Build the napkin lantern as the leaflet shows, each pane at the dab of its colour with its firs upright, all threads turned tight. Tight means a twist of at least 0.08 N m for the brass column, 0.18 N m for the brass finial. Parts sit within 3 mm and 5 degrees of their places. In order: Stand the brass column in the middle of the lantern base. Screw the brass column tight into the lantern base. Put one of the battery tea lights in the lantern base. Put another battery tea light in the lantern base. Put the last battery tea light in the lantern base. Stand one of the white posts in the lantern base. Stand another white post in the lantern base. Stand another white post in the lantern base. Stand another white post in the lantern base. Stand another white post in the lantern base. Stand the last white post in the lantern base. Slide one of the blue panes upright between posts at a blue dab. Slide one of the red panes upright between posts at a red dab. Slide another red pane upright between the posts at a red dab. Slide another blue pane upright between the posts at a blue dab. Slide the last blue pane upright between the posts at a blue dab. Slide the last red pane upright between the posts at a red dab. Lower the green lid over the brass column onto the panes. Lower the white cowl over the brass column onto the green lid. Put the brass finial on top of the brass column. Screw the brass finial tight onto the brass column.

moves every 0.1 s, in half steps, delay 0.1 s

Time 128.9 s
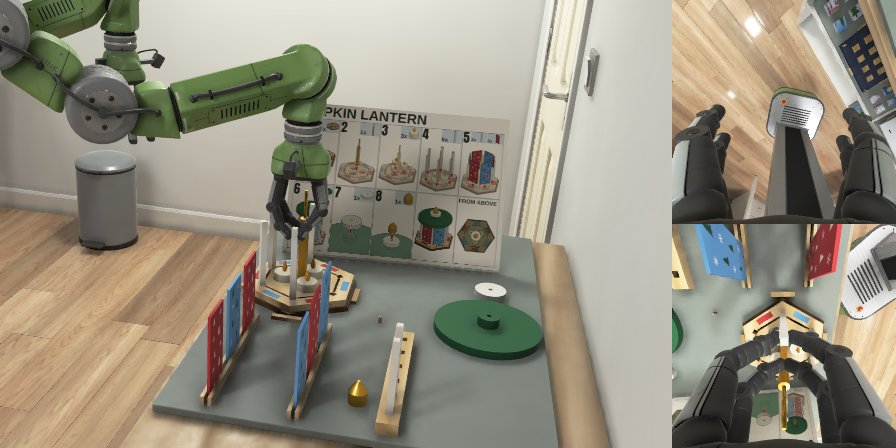C522 R487625557500600500402500517004t518490647i518510647m482505645r482495646e415571530 L399608633500600500565500424126t518574647i518426647m482426647r482574647e330563603

R498510498
R498508498
R498504500
hold
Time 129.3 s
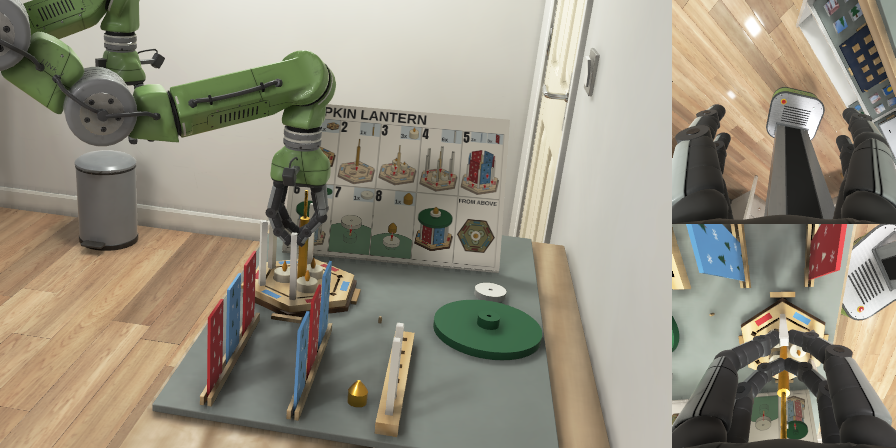C522 R487627557500600500402500517004t518490647i518510647m482505645r482495646e415571530 L399608633500600500565500424126t518574647i518426647m482426647r482574647e330563603

hold
Rt501515493i500477488m500482490r500519489
Rt500506498i500491497m500493497r500508497
Rt500499500i500501500m500501500r500499500
Ri500501500m500501500
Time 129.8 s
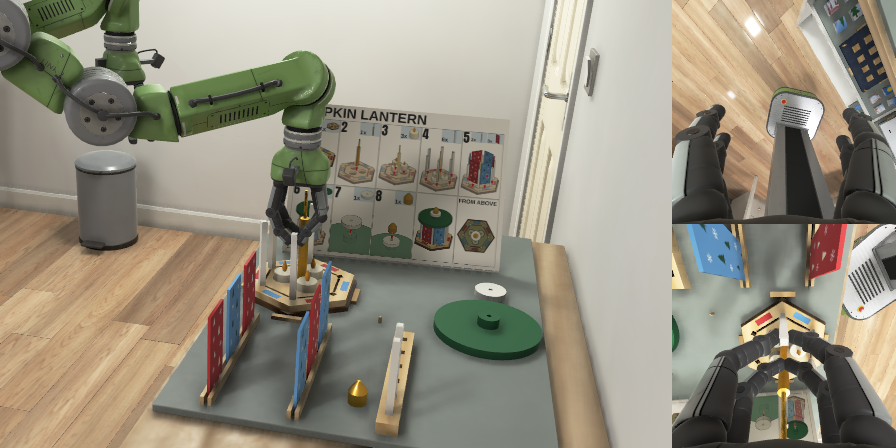C522 R487627557500600500402500517005t518490647i518511647m482506646r482495646e415571530 L399608633500600500565500424126t518574647i518426647m482426647r482574647e330563603

Rt500498500i500501500m500501500r500498500
Rt500498500i500502500m500502500r500498500
R500500498t500495500i500504500m500505500r500494500
Rt500493499i500507499m500509500r500490500
